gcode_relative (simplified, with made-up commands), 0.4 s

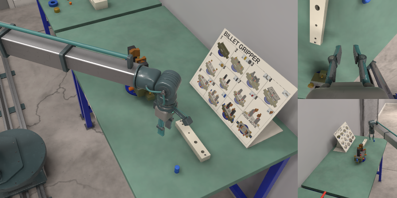R 655 -718 115, 0 1 -100, -93 -38 0, 31. Base. Camera 273 -1321 1027, 32 61 -73, 89 -46 0

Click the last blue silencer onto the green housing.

G91 G1 X-10.6 Y-82.2 Z-40.2 A0.0 B-0.4 C5.8 S30.6
